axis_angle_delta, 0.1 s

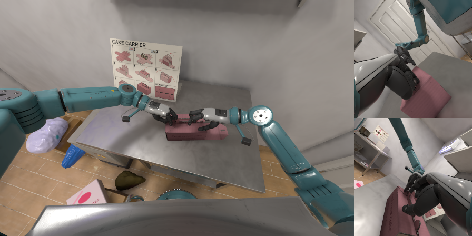R 404 -86 126, 10 55 -83, 26 79 56, 34, tips 15 16 124, 21 71 125, 5 59 110. L 432 10 98, -14 -48 -86, 24 83 -50, 0, tips 21 -44 80, 19 -40 121, 6 -44 75. Base. Head -2 54. Camera 144 -3 542, 58 -2 -81, -3 -100 0

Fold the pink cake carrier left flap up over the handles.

right position: 0.3 -1.1 0.6; rotation: 0.39 0.65 -0.66 12.2; gripper: 3.5; thumb: 0.0 -0.1 0.0; index: 0.0 0.0 0.0; middle: 0.0 0.2 0.5
left position: -0.2 0.2 -0.6; rotation: 0.79 0.40 -0.46 0.3; thumb: 0.0 -0.1 0.0; index: 0.1 0.6 -0.3; middle: 0.0 0.0 0.0
base: 0.0 0.0 0.0
